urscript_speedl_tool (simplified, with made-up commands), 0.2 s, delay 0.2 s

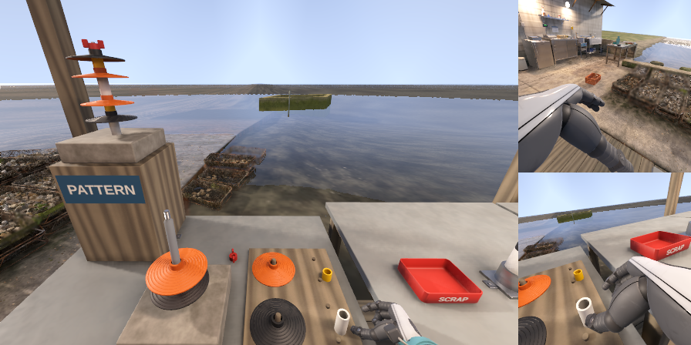R 244 518 335, -53 68 51, 69 0 72, 33, tips 15 14 124, 15 80 126, 6 44 74. L -485 187 66, -54 70 46, 65 0 76, 96, tips 15 12 123, 21 -106 124, 4 -106 125. Base. Head -16 23. Camera 604, 0 39 92, 100 0 0

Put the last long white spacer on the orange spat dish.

right: speedl(in_tool([0.000, 0.000, 0.000, 0.00, 0.00, 0.00]), a=5)
right: rq_move(167)
right: set_thumb([0.000, 0.000, 0.000])
right: set_index([0.000, 0.000, 0.000])
right: set_middle([0.000, 0.000, 0.000])
left: speedl(in_tool([0.000, 0.000, 0.000, 0.00, 0.00, 0.00]), a=5)
left: rq_move(0)
left: set_thumb([0.000, 0.000, 0.000])
left: set_index([0.000, 0.000, 0.000])
left: set_middle([0.000, 0.000, 0.000])
set_base([0.000, 0.000, 0.00])
set_head([0.00, 0.00])
